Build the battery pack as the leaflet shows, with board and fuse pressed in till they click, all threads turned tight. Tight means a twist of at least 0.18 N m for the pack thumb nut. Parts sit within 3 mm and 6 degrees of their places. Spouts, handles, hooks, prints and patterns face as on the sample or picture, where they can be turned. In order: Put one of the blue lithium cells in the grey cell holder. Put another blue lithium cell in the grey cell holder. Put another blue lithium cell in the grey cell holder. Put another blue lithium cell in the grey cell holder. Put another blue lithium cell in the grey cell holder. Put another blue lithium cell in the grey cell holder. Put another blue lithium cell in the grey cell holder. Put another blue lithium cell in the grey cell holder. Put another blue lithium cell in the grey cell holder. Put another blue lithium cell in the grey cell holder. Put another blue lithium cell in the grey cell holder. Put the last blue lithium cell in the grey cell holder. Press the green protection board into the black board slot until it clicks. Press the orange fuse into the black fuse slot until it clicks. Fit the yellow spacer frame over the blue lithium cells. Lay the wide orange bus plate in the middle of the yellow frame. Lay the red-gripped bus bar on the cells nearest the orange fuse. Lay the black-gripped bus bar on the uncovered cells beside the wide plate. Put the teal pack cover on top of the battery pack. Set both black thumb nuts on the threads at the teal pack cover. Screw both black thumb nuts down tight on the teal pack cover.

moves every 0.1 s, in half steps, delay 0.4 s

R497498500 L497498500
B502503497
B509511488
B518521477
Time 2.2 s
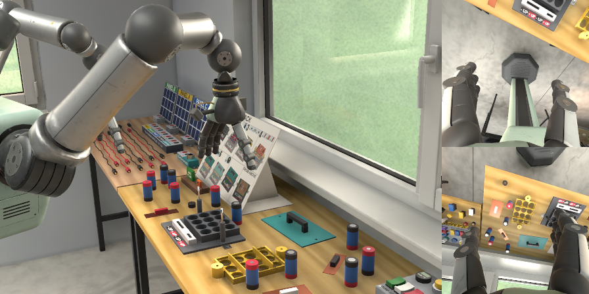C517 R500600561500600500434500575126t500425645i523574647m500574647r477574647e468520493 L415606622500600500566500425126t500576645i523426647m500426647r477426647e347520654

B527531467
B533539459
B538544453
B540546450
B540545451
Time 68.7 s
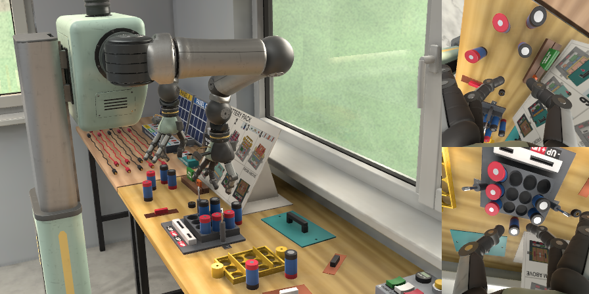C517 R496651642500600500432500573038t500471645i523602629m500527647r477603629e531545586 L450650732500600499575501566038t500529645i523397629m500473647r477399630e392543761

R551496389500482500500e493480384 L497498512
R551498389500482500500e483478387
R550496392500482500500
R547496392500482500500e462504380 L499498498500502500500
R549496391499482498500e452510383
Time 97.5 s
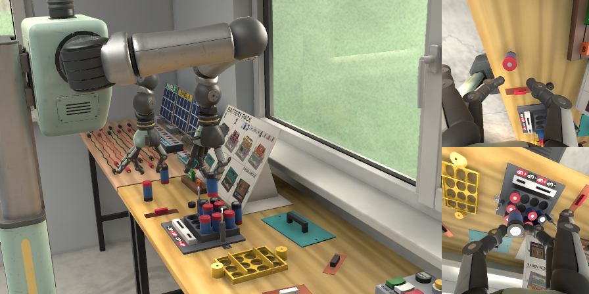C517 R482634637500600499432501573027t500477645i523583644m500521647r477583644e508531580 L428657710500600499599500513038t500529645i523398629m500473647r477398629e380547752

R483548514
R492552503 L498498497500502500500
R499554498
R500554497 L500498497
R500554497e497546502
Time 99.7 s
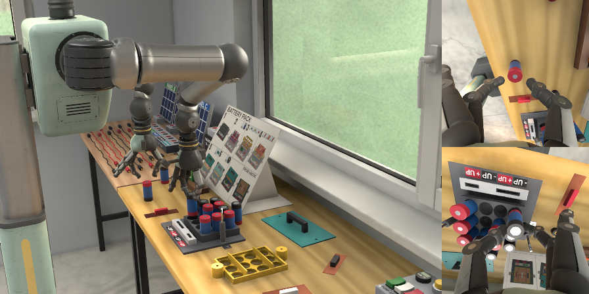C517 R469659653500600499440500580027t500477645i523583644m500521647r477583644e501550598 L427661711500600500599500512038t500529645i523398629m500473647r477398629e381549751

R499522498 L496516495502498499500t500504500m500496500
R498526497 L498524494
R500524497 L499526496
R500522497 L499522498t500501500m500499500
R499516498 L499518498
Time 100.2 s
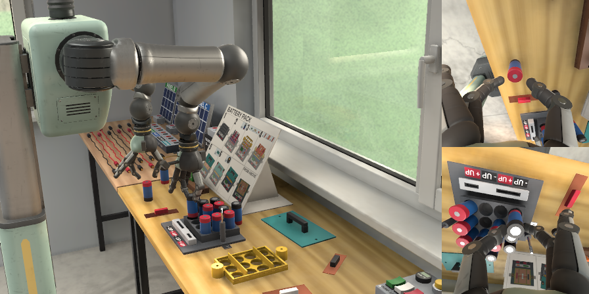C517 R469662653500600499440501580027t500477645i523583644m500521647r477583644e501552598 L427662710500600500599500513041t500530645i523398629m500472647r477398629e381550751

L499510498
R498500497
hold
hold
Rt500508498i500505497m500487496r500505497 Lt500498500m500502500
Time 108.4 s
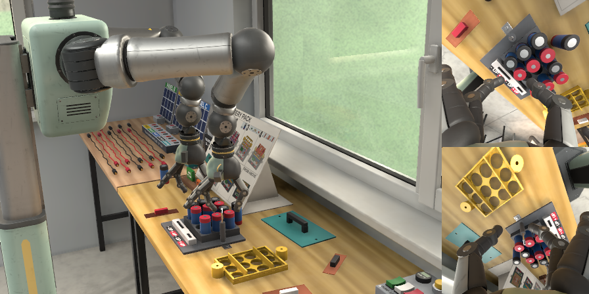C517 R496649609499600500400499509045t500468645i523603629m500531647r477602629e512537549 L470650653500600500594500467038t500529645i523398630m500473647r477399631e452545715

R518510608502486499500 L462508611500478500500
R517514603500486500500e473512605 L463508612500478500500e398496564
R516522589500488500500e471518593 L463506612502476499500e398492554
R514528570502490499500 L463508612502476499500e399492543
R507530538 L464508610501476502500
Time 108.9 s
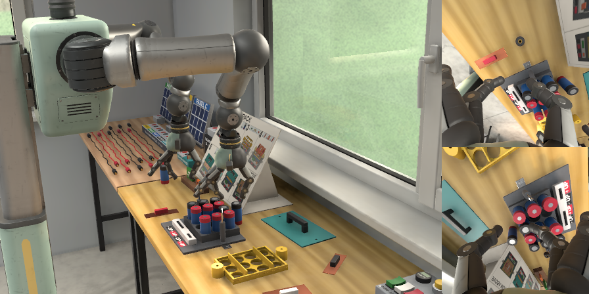C517 R501653639500600500400500495045t500468645i523603629m500531647r477602629e510541576 L460652683500600500599500488038t500529645i523398629m500473647r477398629e428544738

R504524512502498499500 L464506610501476502500
R500514497 L463506608500476500500
R499504496 L464506610502476499500
L464506610502476499500
L463508608500478500500
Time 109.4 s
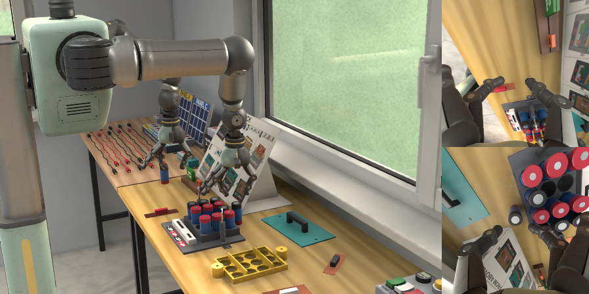C517 R505660655500600500401500487045t500468645i523603629m500531647r477602629e504546592 L450654714499600500599501511038t500529645i523398629m500473647r477398629e399542750

L467510597501480502500
L474510581503482500500
L482514552502488499500
L490516526502494499500
hold
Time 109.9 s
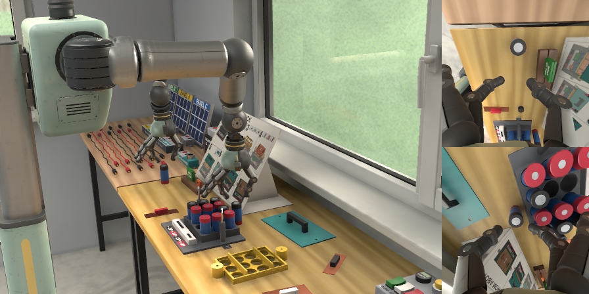C517 R505661655500600500401500487045t500468645i523603629m500531647r477602629e504547592 L440657744499600500595501532038t500529645i523398629m500473647r477398629e379544752

hold
L500498497
hold
hold
hold
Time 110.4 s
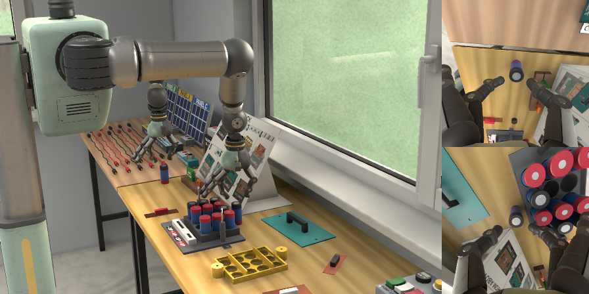C517 R505661655500600500401500487045t500468645i523603629m500531647r477602629e504547592 L437660752500600500593500537038t500529645i523398629m500473647r477398629e377545752

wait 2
R499498496 L501496494
hold
R499498496
hold
L498498497
R500500497500502500500
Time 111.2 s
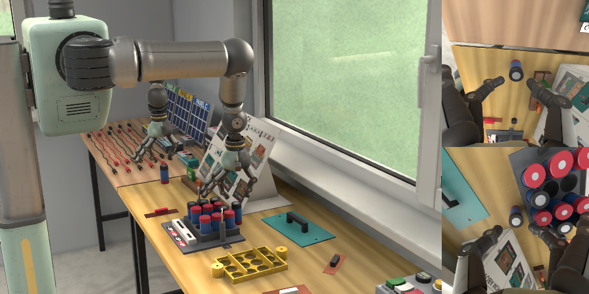C517 R505661655500600500401500487045t500468645i523603629m500531647r477602629e504546592 L438660752500600500593500537038t500529645i523398629m500473647r477398629e377545752

R500500497500514500500
R498500497500528500500
R498502497500548500500
R498502497500566500500
R499502496500576500500
R499504496499578498500
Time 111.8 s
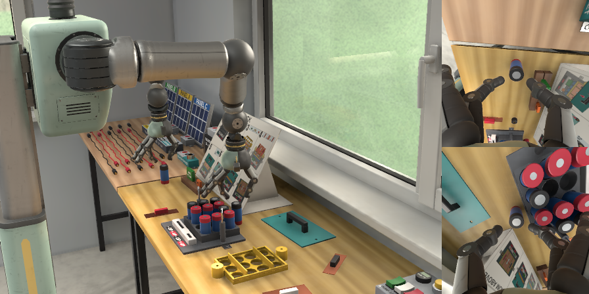C517 R505661654500600500400500498045t500468645i523603629m500531647r477602629e505548591 L437660752500600500593500537038t500529645i523398629m500473647r477398629e377545752

R499504496499574498500
R498504497500574500500e498520497
R498502497500574500500
R498502497500568500500
R499512496500548500500
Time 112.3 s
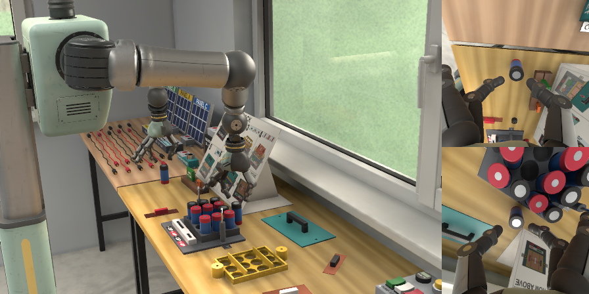C517 R505662654500600500421500562045t500468645i523603629m500531647r477602629e505555589 L437660752500600500593500537038t500529645i523398629m500473647r477398629e377545752

R499522496500524500500
R498524497500510500500
R498522497
R499512498
hold
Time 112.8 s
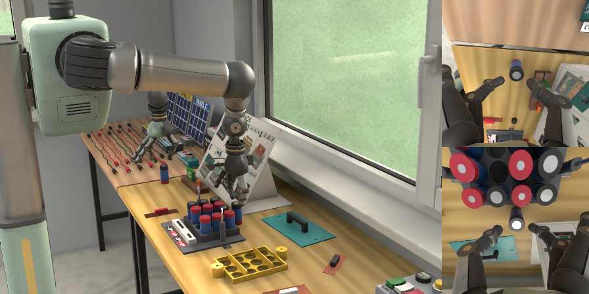C517 R505665654500600500461500592045t500468645i523603629m500531647r477602629e504561588 L437660752500600500593500537038t500529645i523398629m500473647r477398629e377545752

hold
R497502500
R495506504
hold
hold
hold
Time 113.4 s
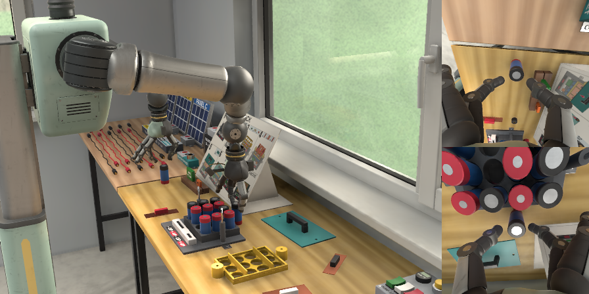C517 R504669654500600500463500593045t500468645i523603629m500531647r477602629e503563588 L437660752500600500593500537038t500529645i523398629m500473647r477398629e377545752

Rt500504500m500496500
Rt500505500m500495500
Rt500505500m500495500
Rt500505500m500495500
Rt500505500m500495500
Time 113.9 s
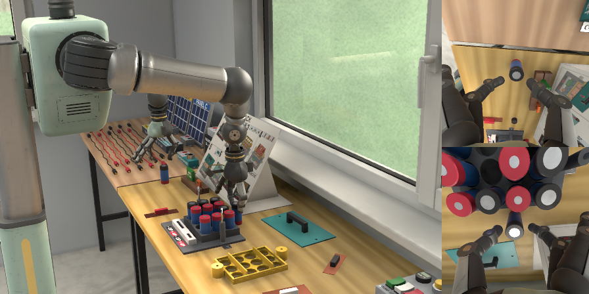C517 R504669655500600500463500593044t500468645i523603629m500530647r477602629e503563589 L437660752500600500593500537038t500529645i523398629m500473647r477398629e377545752

Rt500505500m500495500
Rt500505500m500495500
Rt500501500m500499500
Rt500504499i500499501m500493498r500499501
Rt500508497i500494505m500487495r500494505
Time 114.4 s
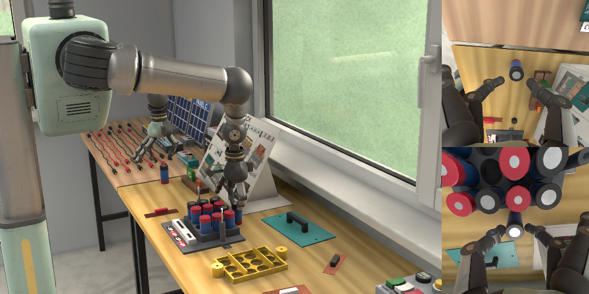C517 R504669655500600500463500593030t500475645i523603629m500523647r477602629e503563589 L437660752500600500593500537038t500529645i523398629m500473647r477398629e377545752

Rt500511496m500483494
Rt500511496i500494505r500494505
R498490497t500511496i500494505m500483494r500494505
R498478497i500494505r500494505
R500454497i500493505r500493505
R500430497i500493504
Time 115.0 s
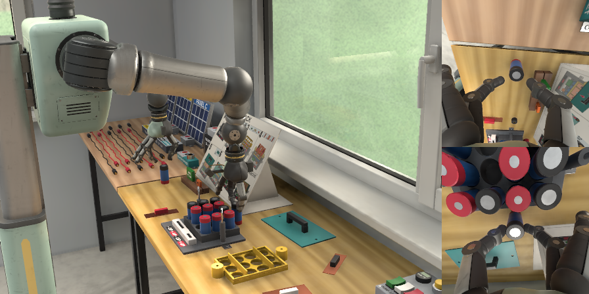C517 R504670655500600500463500593027t500477645i523597633m500521646r477597634e503563589 L437660752500600500593500537038t500529645i523398629m500473647r477398629e377545752

R492412493500490500500e514446489
R479412486500474500500i500494504r500497502e515418496
R466428476500454500500i500493504r500497502e512406496
R453458466500436500500e509432488 Le506498501
R445478459500426500500i500497501e505456486
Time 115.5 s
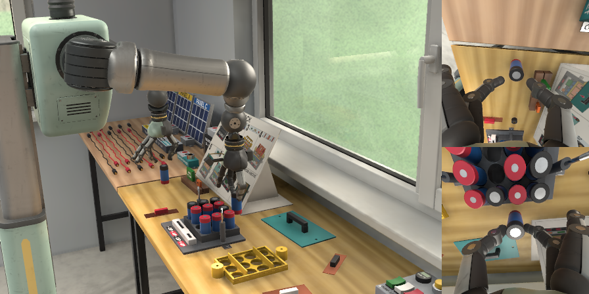C517 R503656654500600500460500592026t500477645i523588640m500521646r477589640e506555586 L437660752500600500593500537038t500529645i523398629m500473647r477398629e377545752

R443490456500422500500i500498501 Le504508499
R444492458500422500500i500498501e505492483
R442496459498422501500e506494485
R448504462500428500500 L500496497500500500500
R453520466500436500500
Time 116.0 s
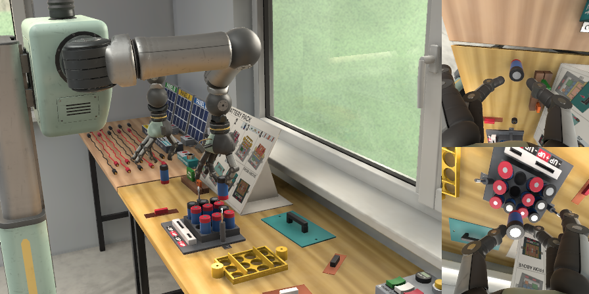C517 R491645645501600500416500554026t500477645i523581644m500521646r477586642e508538582 L438660752500600500593500537038t500529645i523398629m500473647r477398629e377545752

R463536473498450501500
R479548483498472501500
R488550491501488502500
R496542495501496502500
R500528497 L499498498
